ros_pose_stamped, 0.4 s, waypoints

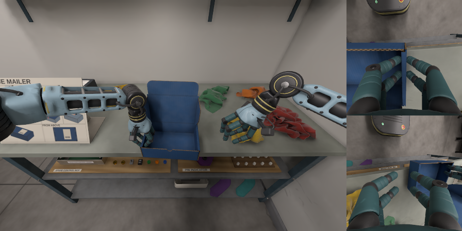R 451 -203 966, -1 43 -90, -1 90 43, 24, tips 18 -20 131, 19 20 131, -19 20 131, -19 -20 131. L 495 127 880, 1 0 -100, 8 100 0, 7, tips 18 11 131, 19 -13 131, -19 -12 132, -19 11 131. Base. Camera 138 -1 1328, 76 0 -65, 0 -100 0
right_pose: {position: {x: 0.4511, y: -0.2029, z: 0.9663}, orientation: {x: 0.006, y: -0.976, z: -0.219, w: 0.003}}
right_gripper: {position: 0.0245}
right_thumb: {thumb_x: 0.0185, thumb_y: -0.0205, thumb_z: 0.1313}
right_index: {index_x: 0.0186, index_y: 0.0202, index_z: 0.1308}
right_middle: {middle_x: -0.0186, middle_y: 0.0203, middle_z: 0.1308}
right_ring: {ring_x: -0.0186, ring_y: -0.0200, ring_z: 0.1308}
left_pose: {position: {x: 0.4947, y: 0.1268, z: 0.8800}, orientation: {x: 0.041, y: 0.999, z: -0.002, w: 0.003}}
left_gripper: {position: 0.0075}
left_thumb: {thumb_x: 0.0181, thumb_y: 0.0108, thumb_z: 0.1314}
left_index: {index_x: 0.0186, index_y: -0.0129, index_z: 0.1309}
left_middle: {middle_x: -0.0186, middle_y: -0.0120, middle_z: 0.1318}
left_ring: {ring_x: -0.0186, ring_y: 0.0115, ring_z: 0.1314}
base: {forward: 0.0000, left: 0.0000, turn_left: 0.000}

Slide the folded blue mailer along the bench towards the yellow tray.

right_pose: {position: {x: 0.4512, y: -0.2030, z: 0.9662}, orientation: {x: 0.006, y: -0.976, z: -0.219, w: 0.003}}
right_gripper: {position: 0.0244}
right_thumb: {thumb_x: 0.0184, thumb_y: -0.0198, thumb_z: 0.1310}
right_index: {index_x: 0.0186, index_y: 0.0208, index_z: 0.1312}
right_middle: {middle_x: -0.0186, middle_y: 0.0201, middle_z: 0.1311}
right_ring: {ring_x: -0.0186, ring_y: -0.0201, ring_z: 0.1308}
left_pose: {position: {x: 0.4948, y: 0.1270, z: 0.8794}, orientation: {x: 0.041, y: 0.999, z: -0.002, w: 0.003}}
left_gripper: {position: 0.0000}
left_thumb: {thumb_x: 0.0184, thumb_y: -0.0135, thumb_z: 0.1171}
left_index: {index_x: 0.0186, index_y: 0.0220, index_z: 0.1081}
left_middle: {middle_x: -0.0186, middle_y: 0.0247, middle_z: 0.1072}
left_ring: {ring_x: -0.0186, ring_y: -0.0239, ring_z: 0.1070}
base: {forward: 0.0001, left: -0.0001, turn_left: 0.000}
